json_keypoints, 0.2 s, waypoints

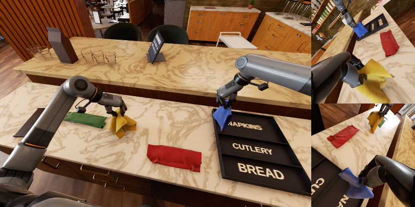R 624 -250 184, 1 -35 -94, -5 94 -35, 0, tips 16 40 124, 24 53 126, 6 52 125, -13 48 121. L 472 274 164, 1 -1 -100, -47 88 -2, 0, tips 18 -43 121, 24 -57 124, 6 -58 124, -13 -54 121. Base. Head 12 46. Camera 129 16 644, 68 14 -72, 20 -98 0
{"right": {"points": [622.8, -208.0, 296.8, 624.3, -258.9, 187.7, 623.3, -240.2, 180.7], "thumb": [16.1, 40.1, 124.3], "index": [24.0, 53.1, 125.7], "middle": [5.6, 52.0, 125.2], "ring": [-12.6, 47.9, 121.3]}, "left": {"points": [469.8, 275.0, 283.7, 466.9, 282.4, 163.6, 476.3, 264.8, 163.9], "thumb": [17.5, -42.9, 120.6], "index": [24.4, -57.0, 123.6], "middle": [5.6, -57.8, 123.6], "ring": [-13.2, -53.8, 120.9]}, "base": [0.0, 0.0, 0.000], "head": [0.201, 0.799]}

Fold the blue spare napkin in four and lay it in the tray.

{"right": {"points": [632.0, -273.5, 294.7, 632.9, -328.1, 187.4, 631.9, -309.7, 179.8], "thumb": [21.1, 72.0, 108.9], "index": [21.9, 32.0, 116.4], "middle": [5.6, 42.0, 119.8], "ring": [-12.2, 48.7, 121.3]}, "left": {"points": [469.8, 276.3, 283.2, 467.0, 282.8, 163.0, 476.4, 265.2, 163.5], "thumb": [20.5, -61.9, 111.6], "index": [23.4, -43.9, 118.3], "middle": [5.6, -52.0, 121.2], "ring": [-13.2, -53.6, 120.8]}, "base": [0.1, 0.0, 0.000]}
